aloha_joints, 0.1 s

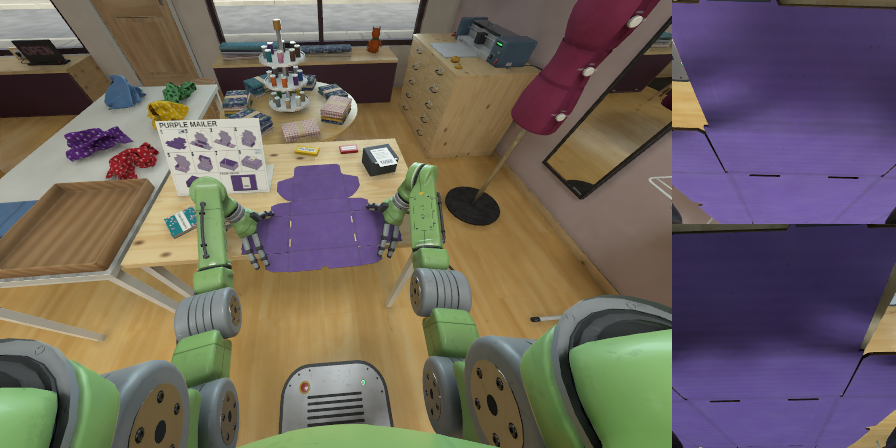R joints 9 3 65 36 151 136 -56, 557 -178 1, -1 37 -93, -100 -3 0, 126, tips 18 -102 127, 18 102 129, -18 102 129, -18 -102 129. L joints 12 1 64 42 77 -140 -129, 545 199 1, 0 -37 -93, 100 3 -1, 126, tips 18 101 127, 18 -102 129, -18 -102 129, -18 102 129. Torso joints 606. Base. Camera 108 -5 646, 61 -4 -79, -7 -100 0
[0.201, 0.011, 1.117, 0.727, 1.339, -2.448, -2.248, 1.00, 0.018, 0.101, 0.127, 0.018, -0.102, 0.129, -0.018, -0.102, 0.129, -0.018, 0.102, 0.129, 0.154, 0.055, 1.139, 0.621, 2.639, 2.378, -0.972, 1.00, 0.018, -0.102, 0.127, 0.018, 0.102, 0.129, -0.018, 0.102, 0.129, -0.018, -0.102, 0.129, 0.606, 0.000, 0.000, 0.000]

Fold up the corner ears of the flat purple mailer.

[0.255, -0.071, 1.185, 0.716, 1.458, -2.481, -2.247, 1.00, 0.018, 0.101, 0.127, 0.018, -0.102, 0.129, -0.018, -0.102, 0.129, -0.018, 0.102, 0.129, 0.204, -0.036, 1.190, 0.657, 2.688, 2.434, -1.021, 1.00, 0.018, -0.101, 0.128, 0.018, 0.102, 0.128, -0.018, 0.102, 0.128, -0.018, -0.102, 0.128, 0.606, 0.000, 0.000, 0.000]
